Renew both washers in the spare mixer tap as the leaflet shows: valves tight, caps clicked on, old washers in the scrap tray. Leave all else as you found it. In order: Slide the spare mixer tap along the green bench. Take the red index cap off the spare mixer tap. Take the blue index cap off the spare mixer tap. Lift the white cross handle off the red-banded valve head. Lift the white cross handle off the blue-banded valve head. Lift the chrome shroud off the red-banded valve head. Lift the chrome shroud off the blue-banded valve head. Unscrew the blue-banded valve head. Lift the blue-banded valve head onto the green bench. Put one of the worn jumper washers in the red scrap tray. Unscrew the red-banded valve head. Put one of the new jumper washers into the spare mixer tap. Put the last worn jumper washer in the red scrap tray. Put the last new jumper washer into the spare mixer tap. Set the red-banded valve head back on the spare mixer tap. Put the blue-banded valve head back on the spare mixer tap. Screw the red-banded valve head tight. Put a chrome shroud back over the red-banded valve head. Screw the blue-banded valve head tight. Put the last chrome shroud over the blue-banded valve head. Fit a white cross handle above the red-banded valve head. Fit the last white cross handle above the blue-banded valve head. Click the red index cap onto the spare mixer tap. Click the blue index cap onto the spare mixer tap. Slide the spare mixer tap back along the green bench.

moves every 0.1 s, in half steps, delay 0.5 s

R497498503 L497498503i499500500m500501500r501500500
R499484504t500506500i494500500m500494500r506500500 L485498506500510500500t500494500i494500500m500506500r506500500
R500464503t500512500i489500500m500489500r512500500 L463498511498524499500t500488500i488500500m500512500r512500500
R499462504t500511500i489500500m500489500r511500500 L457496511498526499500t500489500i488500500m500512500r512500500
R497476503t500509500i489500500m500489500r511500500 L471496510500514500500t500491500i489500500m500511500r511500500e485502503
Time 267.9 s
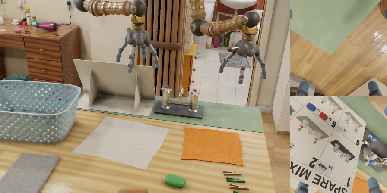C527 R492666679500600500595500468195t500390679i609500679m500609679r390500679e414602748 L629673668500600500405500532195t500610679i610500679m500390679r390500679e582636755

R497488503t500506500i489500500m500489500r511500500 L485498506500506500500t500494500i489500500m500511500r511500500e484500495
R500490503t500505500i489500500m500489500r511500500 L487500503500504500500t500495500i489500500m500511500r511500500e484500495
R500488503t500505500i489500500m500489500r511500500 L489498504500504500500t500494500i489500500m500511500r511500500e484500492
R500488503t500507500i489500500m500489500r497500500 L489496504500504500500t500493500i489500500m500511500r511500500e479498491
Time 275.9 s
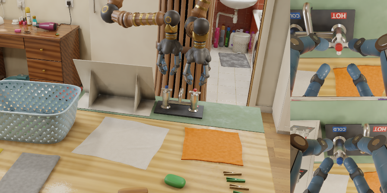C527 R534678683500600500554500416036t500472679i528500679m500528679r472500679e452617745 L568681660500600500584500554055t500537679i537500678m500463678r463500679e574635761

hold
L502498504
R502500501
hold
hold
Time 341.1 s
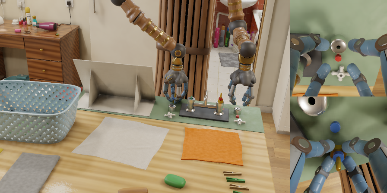C527 R545722686500600500481500598029t500476680i522501679m500524680r477499679e468584705 L628708658500600500583500556053t500537678i536500678m500464679r463500679e640637762

R499448502t500499500
R503432497500498500500
R508424491500492500500
R523432469500484500500m500499500
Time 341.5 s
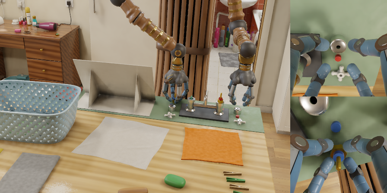C527 R545721686500600501479499598038t500471679i527500678m500529679r472500678e467585705 L628708658500600500583500556053t500537678i536500678m500464679r463500679e640637762

R539444446502478501500
R547458433502474501500
R551466428500474500500
R547476433500476500500e558482480
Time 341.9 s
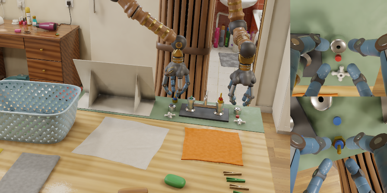C527 R546709685500600500477500597044t500468679i531500679m500532679r469500679e463579703 L628708658500600500583500556053t500537678i536500678m500464679r463500679e640637762

R541484443500478500500e557490484
R531496456498484499500e549502491
R521506468498488499500
R511506486
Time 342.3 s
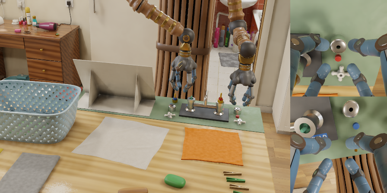C527 R554698673499600500461499592043t500468679i531500679m500531679r469500679e470570697 L628708658500600500583500556053t500537678i536500678m500464679r463500679e640637762

hold
R499498502
hold
R499500502t500503500i497500500m500497500r503500500
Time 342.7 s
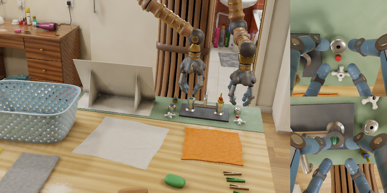C527 R563696661499600501448499585043t500468679i531500679m500531679r469500679e482568694 L628708658500600500583500555053t500537678i536500678m500464679r463500679e640637762

R497510503t500505500i495500500m500495500r505500500
R497520503498498499500t500505500i495500500m500495500r506500500
R499526502t500505500i494500500m500495500r506500500
R499526502t500505500i494500500m500495500r506500500
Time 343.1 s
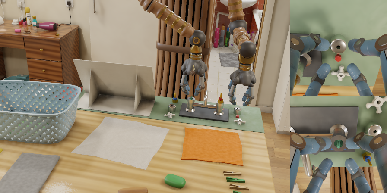C527 R564696659500600501446499584043t500468679i531500679m500531679r469500679e484569694 L628708658500600500583500556053t500537678i536500678m500464679r463500679e640637762

R499518504t500505500i494500500m500495500r506500500
R499508504t500505500i494500500m500495500r506500500
Rt500505500i494500500m500494500r506500500
Rt500505500i494500500m500494500r506500500
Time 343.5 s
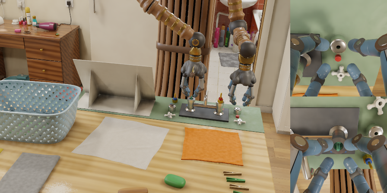C527 R564700659500600500446500584034t500473679i527500679m500527679r473500679e484571694 L628708658500600500583500556053t500537678i536500678m500464679r463500679e640637762

R499498502500498500500t500505500i494500499m500494500r507500499
Rt500505500i493500499m500494499r507500499
R499498502500498500500t500505500i494500499m500494499r506500499
Rt500505500i495500500m500494500r506500500
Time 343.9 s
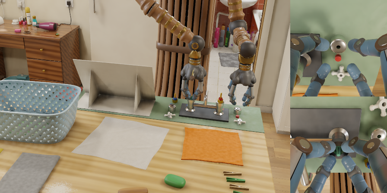C527 R564703659500600500446500584022t500479679i520500679m500521679r480500680e486574696 L628708658500600500583500556053t500537678i536500678m500464679r463500679e640637762

R497498503500498500500t500506500i499500500m500495500r501500500
Rt500506499
Rt500504497i493500496m500493496r508500496
Rt500510493i482500490m500483489r519500489
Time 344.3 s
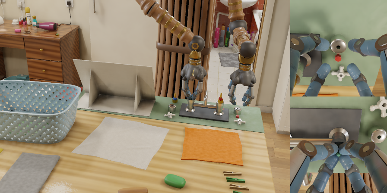C527 R564703659500600500445500583009t500486679i513500679m500514679r487500679e486574696 L628708658500600500583500556053t500537678i536500678m500464679r463500679e640637762

Rt500513491i478500487m500478486r523500486 L499496502498502499500t500503501i503500501m500497500r497500500
R500492503m500480487r521500487 L497488503498520499500
R500482503i480501488 L495478503500540500500t500503500
R499470507e494478492 L492468501500558500500e537488484
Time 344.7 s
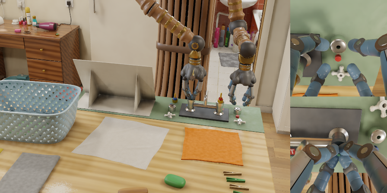C527 R564703659500600500444500583003t500489680i512500680m500512681r488500680e486574696 L628708658500600500583500556053t500537678i536500678m500464679r463500679e640637762

R499460517500504500500 L486462499500574500500e552482478
R497456542500510500500 L478460498500584500500
R493458569500516500500t500514492i479501487m500479487r522500486 L471460497499588502500
R476460583500518500500 L470460496499590502500
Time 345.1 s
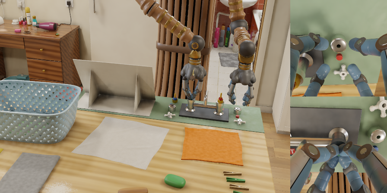C527 R564702659500600500444500583001t500490679i510499679m500510679r490500679e486573696 L627707658500600500589500546058t500539679i539500679m500461679r461500679e642637762

R456460585500520500500t500515491i477501485m499477485r525500484e437476505 L467462496500592500500
R440462580502522501500t500517489i474501483m499474483r527500482e426476512 L464464494502592501500
R429464574503522500500t500518488i473501481m499473481r528500481e421480518 L462468492500590503500
R421468568503522500500e416480524 L462470492499590502500
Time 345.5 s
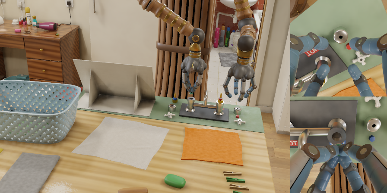C527 R564694665500600500448500585001t500490679i511500679m500510679r490500679e482568694 L624699657500600500599500490060t500540679i539500679m500461679r460500679e652633758

R418472562502522501500 L461472494499590502500
R412474557502522501500 L458476494502590501500
R409476555502522501500 L458482494502590501500
R405478549502520501500 L459490493500582503500
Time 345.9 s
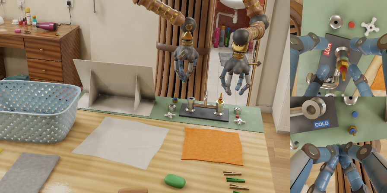C527 R553685683500600499462501593001t500490679i510500679m500510679r490500679e467562695 L616691655500600500569500427060t500540679i539500679m500461679r460500679e666626747

R404480545502520501500 L465500495500572503500
R402482544503522500500 L478510498499558502500
R402484541503522500500e417468564 L490514500499544502500
R400486540502522501500 L496508502500524503500
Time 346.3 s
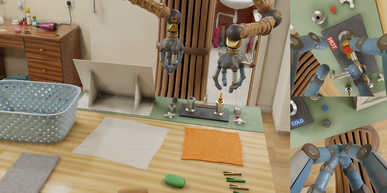C527 R535679696501600499479501598001t500490679i510500679m500510679r490500679e447558702 L607686653501600501505501400060t500540679i539500679m500461679r460500679e677615731

R400488537500520503500t500512492i481501488m500480487r521500487 L500502503
R400490534502520501500t500512493
R398490530500522500500
R396494529500522500500
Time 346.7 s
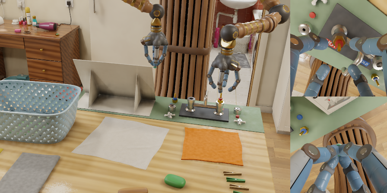C527 R514675705501600500495500600001t500490679i510500679m500510679r490500679e426554715 L601687651501600500455501411060t500540679i539500679m500461679r460500679e681606717

R396496526502522501500
R396498523502522501500 L499498502
R397500519502522501500
R396502516502520501500e461480592
